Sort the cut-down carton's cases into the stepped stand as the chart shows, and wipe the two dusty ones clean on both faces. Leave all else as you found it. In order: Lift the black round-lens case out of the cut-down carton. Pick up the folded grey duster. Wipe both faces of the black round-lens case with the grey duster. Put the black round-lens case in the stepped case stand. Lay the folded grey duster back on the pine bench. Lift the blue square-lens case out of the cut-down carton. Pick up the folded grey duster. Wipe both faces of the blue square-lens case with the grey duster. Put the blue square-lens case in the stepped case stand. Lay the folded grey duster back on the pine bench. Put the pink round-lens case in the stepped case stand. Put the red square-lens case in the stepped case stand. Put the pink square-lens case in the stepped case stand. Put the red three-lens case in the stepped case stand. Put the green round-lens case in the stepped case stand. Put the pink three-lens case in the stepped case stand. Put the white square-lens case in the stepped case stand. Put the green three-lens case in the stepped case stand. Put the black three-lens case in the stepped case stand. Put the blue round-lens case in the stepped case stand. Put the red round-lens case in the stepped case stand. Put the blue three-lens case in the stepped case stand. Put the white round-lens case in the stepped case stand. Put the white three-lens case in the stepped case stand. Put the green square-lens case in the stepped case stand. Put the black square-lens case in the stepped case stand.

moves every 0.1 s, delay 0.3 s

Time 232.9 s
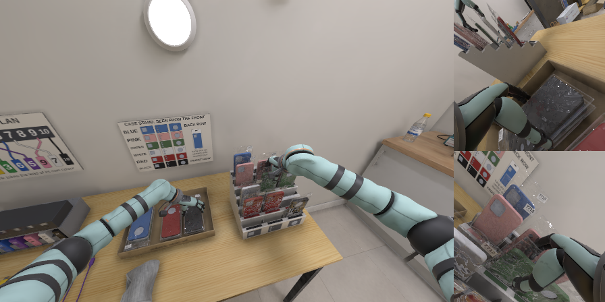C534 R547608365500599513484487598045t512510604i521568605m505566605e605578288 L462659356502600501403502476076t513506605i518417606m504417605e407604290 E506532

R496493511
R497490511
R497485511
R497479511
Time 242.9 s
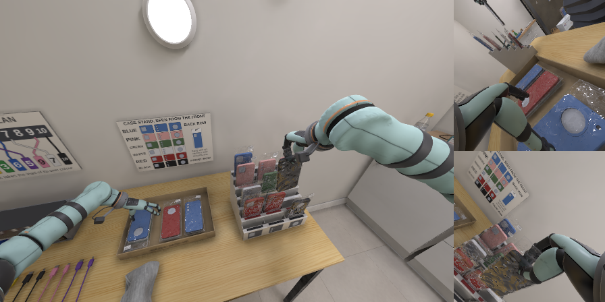C535 R550568339510598516474486596007t513528604i520547606m506547605e616554282 L414652346508600502404509475081t512514601i518411604m503407603e385592272 E506532

hold
hold
R501499499
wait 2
R500504499501500501500 L500504499
R500511500501499502500 L500509499
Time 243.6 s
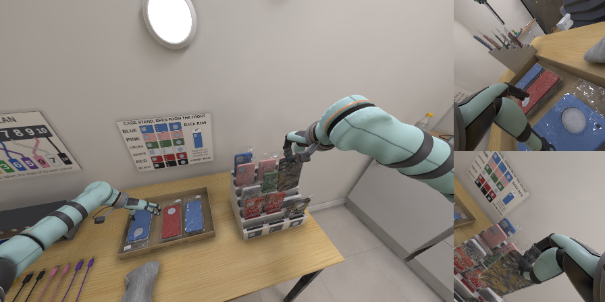C535 R550569339510598516474487596007t513528604i520547606m506547605e616554282 L414652346508600502403508475081t512514601i518410604m503407603e385592272 E506532

R501521500500499503500 L500510499
R501530499 L500508499
R501538498501500501500 L501505499
R501544497 L502503499
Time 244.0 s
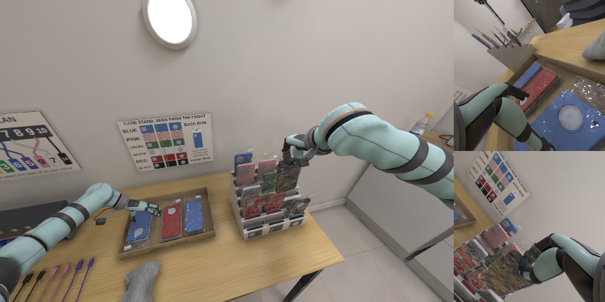C535 R549574339507598517474486595007t513528604i520547606m506547605e617559281 L414656346508600502403508475081t512514601i518410604m503407603e387594272 E506532

R501546496e501536489 L503503499
R501546497 L504502500
R501544499 L506502501t501498501
R500541499 L508501501t501497501
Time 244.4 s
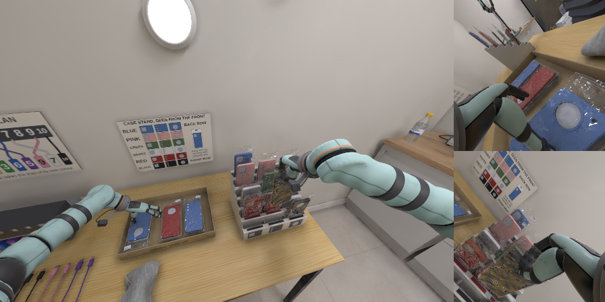C535 R549593339506598517474485595007t513528604i520547606m506547605e618573277 L414658347507600502403507475081t512516601i518410604m503407603e387595273 E506532

R500532501 L508501501
R500523503500501500500 L507500500t501495502
R500512505500504500500 L505495499t500495502
R498504505500506500500 L500490498t500495502
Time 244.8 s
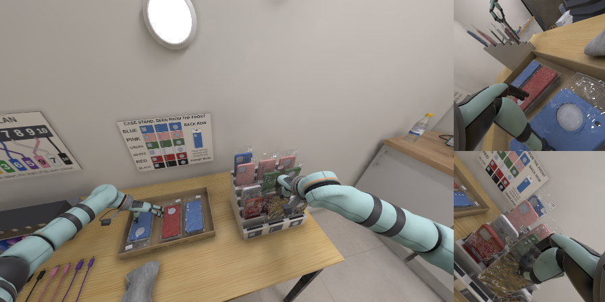C535 R550611339506598517474485595007t513528604i520547606m506547605e617584272 L417658347507600502403507475081t513517600i518410604m503407603e388596274 E506532

R498502503500503500500 L489488496500500501500
R498502501501499500500 L481488493499500503500t500500499
R497502499501498500500 L482490492499500504500t500502499
R495502498500498500500 L487493494499500503500
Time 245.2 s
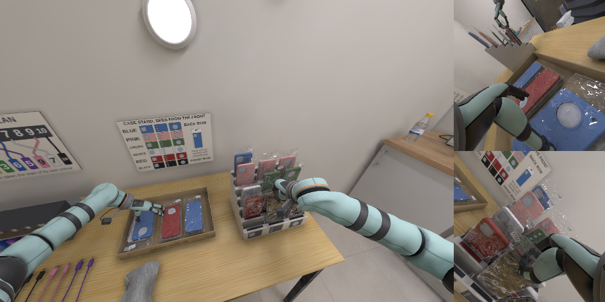C535 R549616341507598516479485597007t513528604i520547606m506547605e615587273 L416655346506600502403506475081t513512602i518410604m503407603e387594272 E506532

R495501498500498500500 L493496497
R498501498500498501500
R505506499500498503500
R512512500499498506500 Li500498499
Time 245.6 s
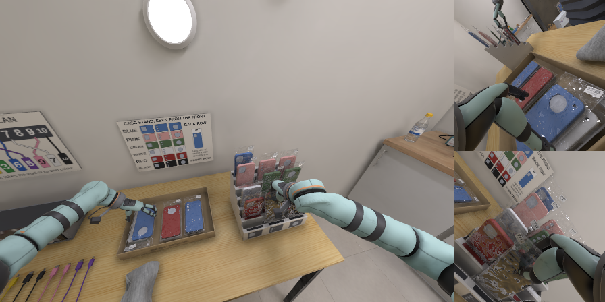C535 R547617341507598517476485596007t513528604i520547606m506547605e614589274 L410652345502600500403502475081t513514601i518409604m503407603e384591271 E506532

R515517500498499508500
R515518500499500508500
R511516500499500505500
R505513499499500503500
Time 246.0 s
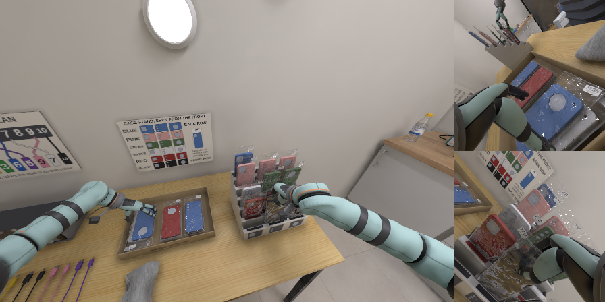C535 R550623341498599515475485596007t513528604i520547606m506547605e617590268 L410653345502600500403502475081t513514601i518410604m503407603e384591271 E506532

R502507500500500501500
hold
hold
L502504499t500498501i500501500m501502501
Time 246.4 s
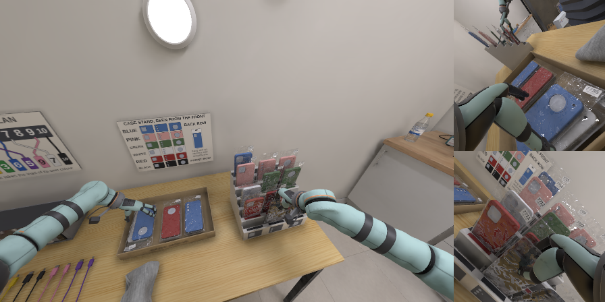C535 R553628342493599514476484596006t513528604i520547606m506547605e618592265 L410652345502600500403502475081t513514601i518410604m503407603e384591271 E506532

L504509500501499501500i500503501m501501500
L503512500t500493502i500505502m500502501
L502512499t500498501i500498499m500499500
L501509499t500497501i500499500m500501501
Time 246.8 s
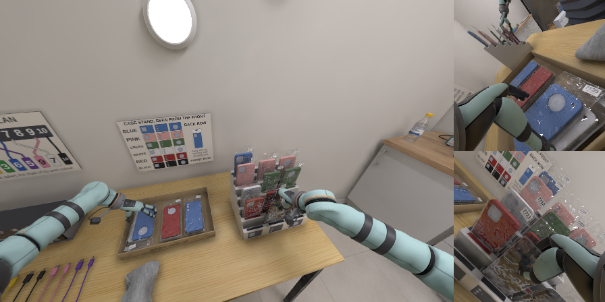C535 R553628342493599514476484596006t513528604i520547606m506547605e618592265 L410655345502600501403502475081t513513602i518413605m504408604e385592272 E506532

L500505499t500502500i500496499m500502501
Lt500501500
hold
hold
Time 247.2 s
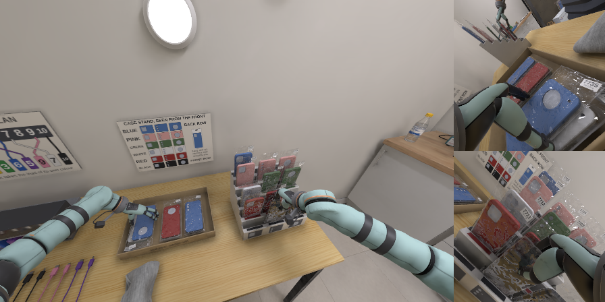C535 R553628342493599514476484596006t513528604i520547606m506547605e618592265 L411660345502600501403502474081t513510603i518412605m504409605e387595272 E506532

Rt501509498i500495498m499496498 Lt500498501i500503501m500502500
Rt500503499i500498499m500498499 Lt500492501i500509501m500508500
Rt500499500i500501500m500501500 Lt499489501i500512500m500513500
Rt500499500i499502500m500502500 Lt500495501i500501500m500500501
Rt500499500i500502500m500503500 Lt500493503
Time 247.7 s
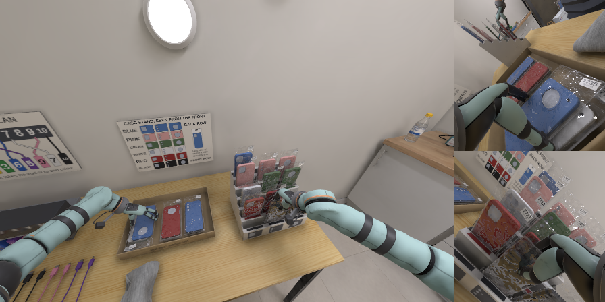C535 R553628342493599514476484596007t513527604i520547606m506547605e618592265 L411660345502600501403502474081t513510603i518415606m504413605e387595272 E506532

Rt500498500i500503500m500503500 Lt500492504i500500501m500498501
Rt500495500i500507500m500509500 Li500504501m500502499
Rt500488500i500513500m500516500 Li500506502m500504500
Rt500485500i500516500m500525500
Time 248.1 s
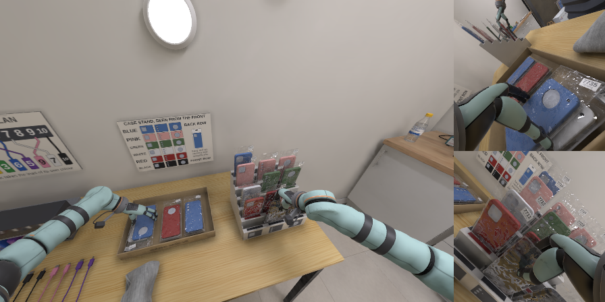C535 R553629342493599514476484596011t513525605i520549606m506548605e618592265 L410659345502600501403502474079t513506605i518414605m504414606e386595272 E506532

R500498502i500513500m500527500
Rt500495500m499528499
Rm498527499
Rm498526498 Lt501492502i500505501
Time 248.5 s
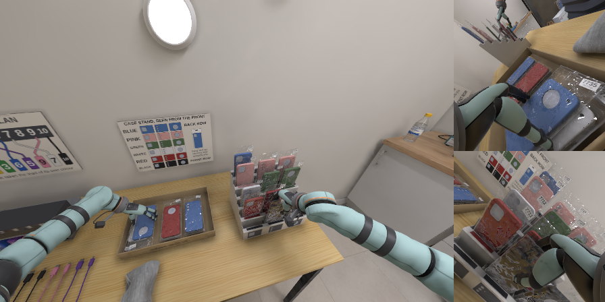C534 R553629341493599515476484596037t513511605i520566606m506557604e618593265 L410659346501600501403502474078t512506605i518416606m503415606e386595273 E506532

Rm498526498 Lt501491502m500503500
Rm498525497 Lt501490502i500506501
Rm499525497
R499496510m499524496
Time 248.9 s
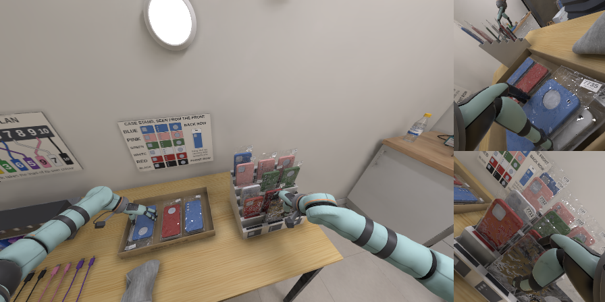C534 R553629341493599516476483596044t513510605i520568606m505565605e618593265 L410659346501600501403501474077t512506605i518417606m504416606e386595274 E506532

R499495511m500523496
R499494511
R499493511m500523496 Lt501490502i499507501m500504500
R498490511m500523496
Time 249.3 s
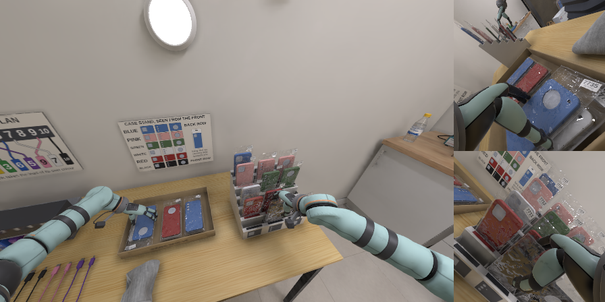C534 R553629341493598516476483596046t513510605i520568606m504568605e618593265 L410659346501600501403501474077t513506605i518417606m504416606e386595274 E506532

R498482511
R498473510
R498465509m501523497
R497459508497500500500
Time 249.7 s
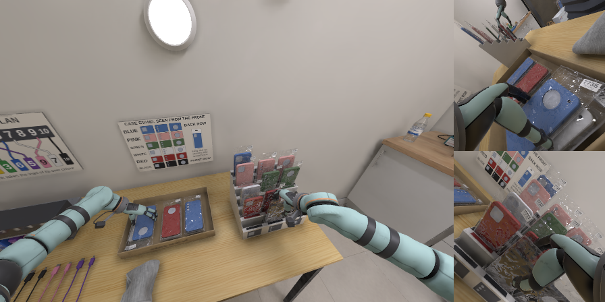C534 R553625341493598516477482596046t513510605i520568606m505568605e619592266 L410659346501600501403501474076t513506605i517417606m503417605e386595274 E506532

R492455509496502502500m501516497 L499499502
R485454511494504505500m501516498 L499497501
R478459510491506509500m500498501 L500491500
R475460508491508511500m500484503 L501483499
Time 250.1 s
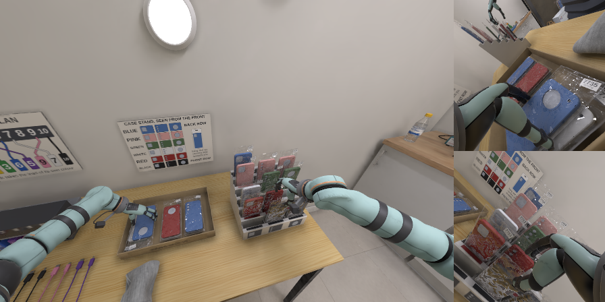C534 R552609342491599514478484596053t513510605i520568606m505584603e620582271 L410659345501600501403501474076t514506605i517417606m503417605e386595273 E506532

R475461507491509511500m500482503 L503474499501497498500
R475463508490510511500m500487501 L506468501502493497500
R475464509490510512500 L510470504503488495500
R475466510491509512500 L512475507504484493500
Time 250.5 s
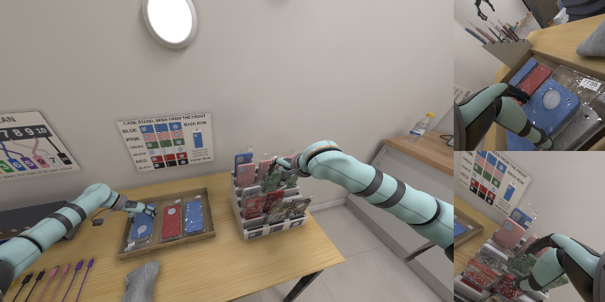C535 R541592346478597502491496600049t513510605i520568606m506575605e613572282 L411653345502600501404503472076t514506605i517417606m503417605e384591270 E506532

R475471510491509511500 L512477508504483493500
R474476510491510511500 L513477508504483493500
R475481509491510512500 L513477508505483493500e493492491
R475485509491509512500 L514477507505484493500t499489502i501507501
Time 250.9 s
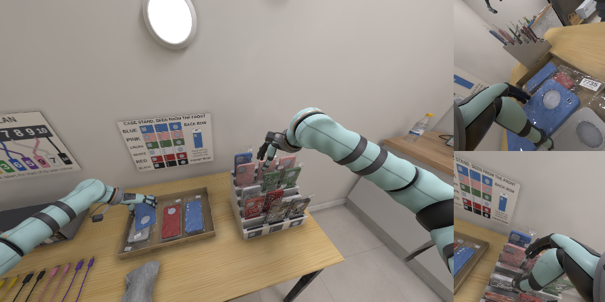C535 R529578351461592492506511599046t513510605i520568606m506569605e603562292 L416641348510599508413512452076t514506605i517417606m503417605e380588265 E506532

R475490509492509512500 L514476507505484493500
R475495509491510512500 L513477508505483494500
R475499509491510512500 L513478508505483494500
R475503509491510512500 L514478507505483493500
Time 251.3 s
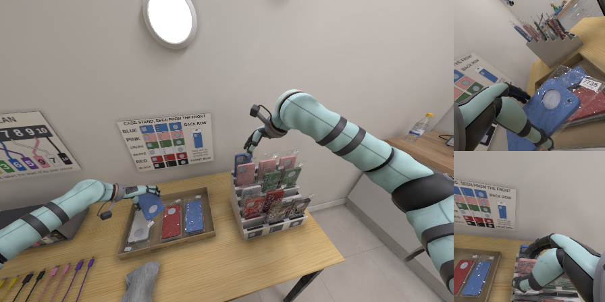C535 R517571355443581486516528595046t513510605i520568606m506569605e594558297 L422632353516597519430525433076t513506605i518417606m504417605e377584261 E506532

R475507509491510511500 L515477507505483493500e499498499
R475510509492510511500 L515476507505484493500e504514498
R474514508492510512500 L515477507505483493500
R474518508491510512500 L514477507505483493500
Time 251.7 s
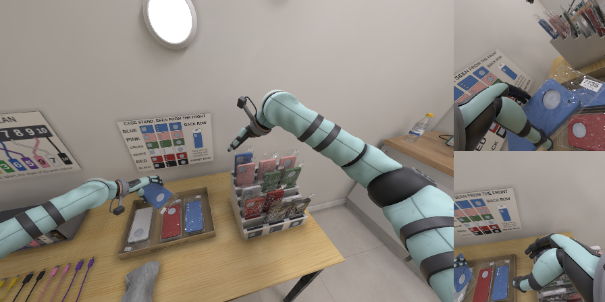C535 R504573360428568484524545586046t513510605i520568606m506569605e584559301 L428622357519593530452536420076t513506605i518417606m504417605e375579261 E506532

R475520509491510512500 L513477508505483494500
R475521509491510512500 L513477508505482494500
R475522508491510511500 L514477508505482494500
R475523508491510511500 L514477508505483494500t501490502i499507502
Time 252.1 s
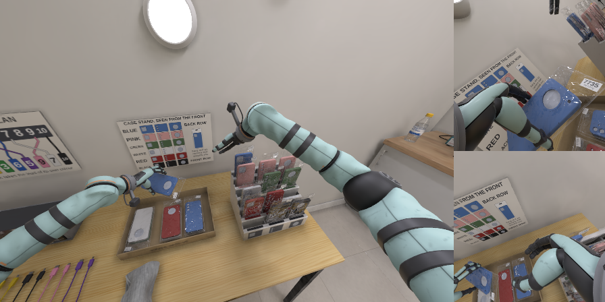C535 R492580364415551487526561574046t513510605i520568606m506569605e575565303 L434612361520589542478546414076t513506605i518417606m504417605e381593261 E506532

R477520507492509511500 L514479507504484494500
R479517506494508510500 L513481506504486495500
R485512504496506507500 L510485504503490496500
R492507501497504504500 L506490502502494498500
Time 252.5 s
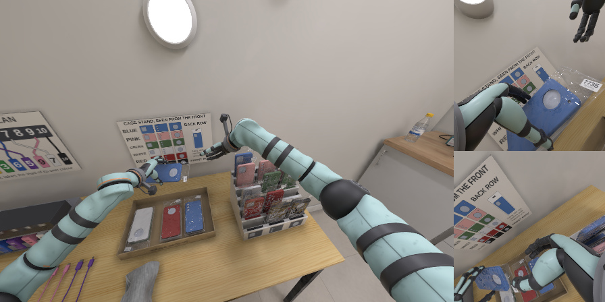C535 R480589369407535494524576561046t513510605i520568606m506569605e565572302 L439603365516584552506552415076t513506605i518417606m504417605e393606266 E506532

R497503500 L503495500501497499500
hold
hold
hold
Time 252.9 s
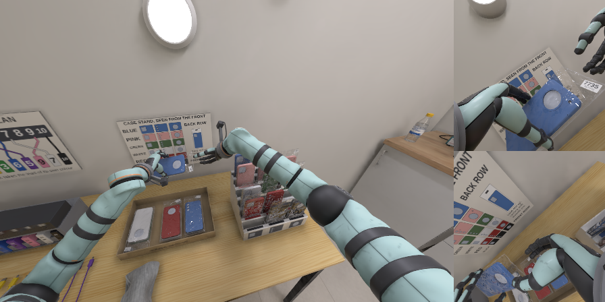C535 R475594371404528498522580555046t513510605i520568606m506569605e560574302 L441599367514581556517554418076t513506605i517417606m503417605e400610270 E506532

hold
R502497499 L502498499
hold
R502498498
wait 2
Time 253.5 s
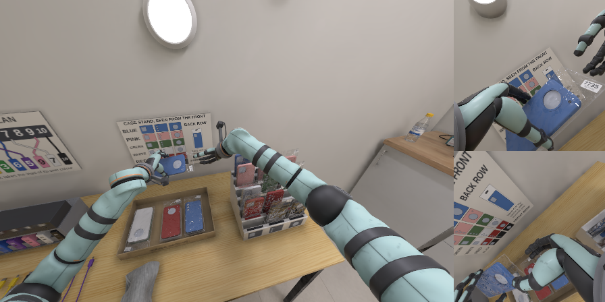C535 R475593371404528498522580555046t513510605i520568606m506569605e560574302 L442599367514581556517554418076t513506605i517417606m503417605e400611270 E506532

hold
R497500499t500504500i500495500m500495500
R491503500500499501500
R483504500i500495500m500495500
R477505498500499501500t500504500i500494500m500495500
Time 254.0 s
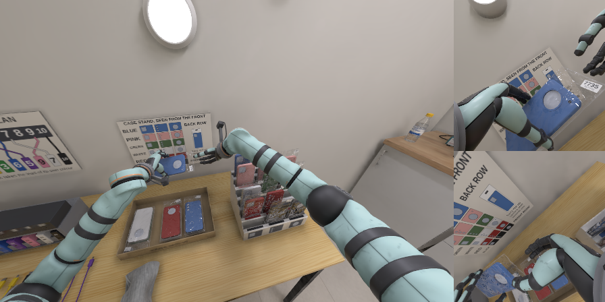C535 R475594371404528498522580555046t513510605i520568606m506569605e559574302 L442599367514581556517554418076t513506605i517417606m503417605e400611270 E506532

R474505496t500504500i500494500m500495500
R475503496t500505500i500494500m500495500
R482502496t500505500i500494500m500495500
R489501497t500505500i500494500m500495501
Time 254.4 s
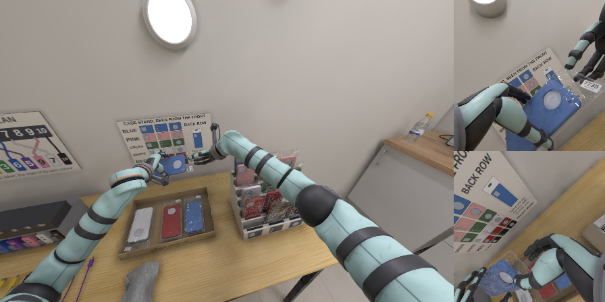C535 R467596371404527496520581555034t513515605i520561606m506562605e549573301 L442599367514581556517554418076t513506605i517417606m503417605e400611270 E506532

R495499498t500505500i500494500m500495501
Rt500505500i500494500m500495500
Rt500505500i500493500m500493500
Rt500506499i500493499m500494499
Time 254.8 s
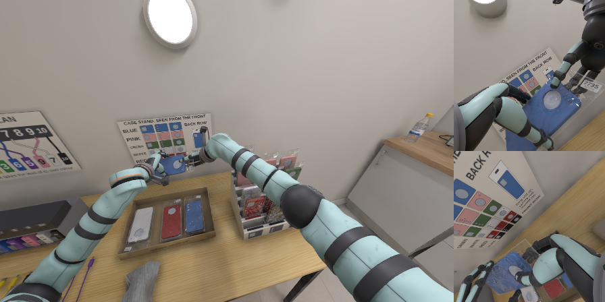C535 R459598370404527496520581556022t513521605i520553606m506556606e543571300 L442599367514581556517554418076t513506605i517417606m503417605e400611270 E506532

Rt500506499i500493499m500494499
Rt500501500i500498500m500494500
Rm500495500
Rt500504499i499496499m500499499
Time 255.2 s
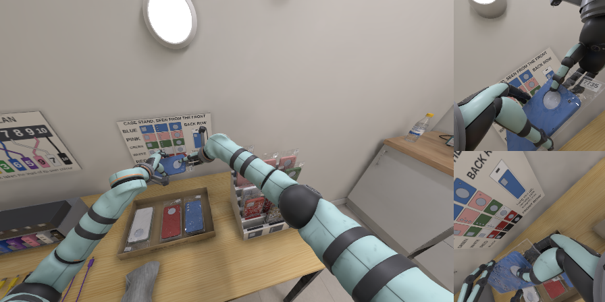C535 R459598370404527496520581556009t513526605i520547606m506549605e543571300 L442599367514581556517554418076t513506605i517417606m503417605e400611270 E506532

Rt500510497i499494498m499499498
Rt501515495i498493497m499497497
Ri498493497m499495497 Lt500493501i500505501
Lt500498500i500502500m500501500
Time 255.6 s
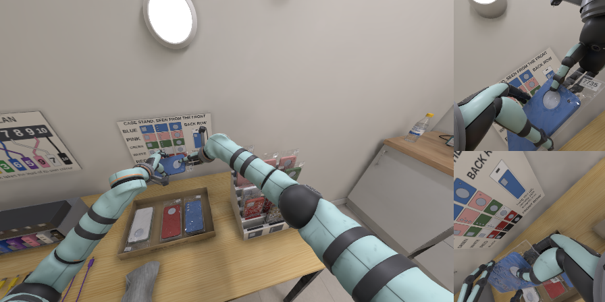C535 R459598370404527496520581556008t513525605i520545606m506546605e543571300 L442599367514581556517554418076t513506605i517417606m503417605e400611270 E506532

Ri498492497 Lt500501500i500499500m500499500
Lt500501500m500498500
Lt500501500i500498500m500497500
Lt500501499i500498499m500497500
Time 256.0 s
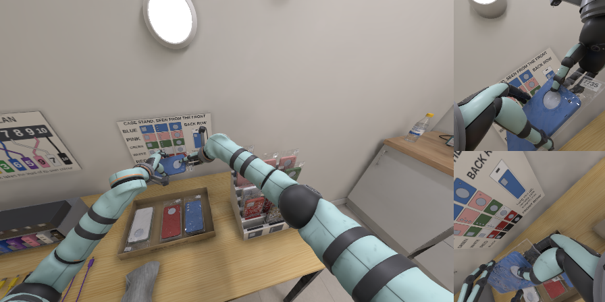C535 R459598370404527496520581556007t513527604i520546606m505546605e543571300 L442599367514581557517554418077t513507604i517417606m503417605e400611270 E506532

Lt500502499
Li500498500
Lt500501500m500499500
Li500497499m500498500
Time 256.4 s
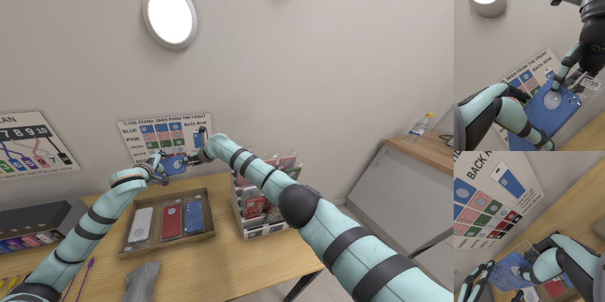C535 R459598370404527496520581556007t513527604i520546606m505546605e543571300 L442599367514581556517554418081t513508604i517416606m503414606e400611270 E506532

Li500497499m500498500
Li500497499m500498500
Lt499501500
hold
